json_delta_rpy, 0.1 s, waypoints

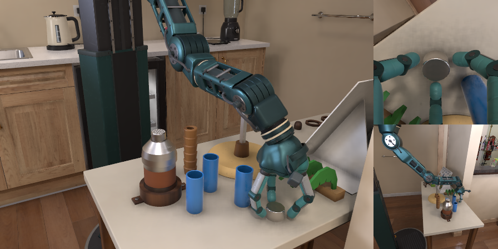R 603 -183 805, -1 0 -100, -99 -11 1, 51, tips 0 -33 152, 30 17 152, -29 17 152. Base. Camera 795 -721 1202, -58 73 -37, 78 63 0

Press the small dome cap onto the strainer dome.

{"arm": {"position": {"x": 0.3, "y": -0.3, "z": -6.7}, "rotation": {"roll": 0.0, "pitch": -0.4, "yaw": -0.3}, "grip": 0.28, "thumb": {"thumb_x": 0.0, "thumb_y": 5.0, "thumb_z": -1.0}, "index": {"index_x": -6.5, "index_y": -4.0, "index_z": -1.5}, "middle": {"middle_x": 7.5, "middle_y": -4.0, "middle_z": -2.5}}}
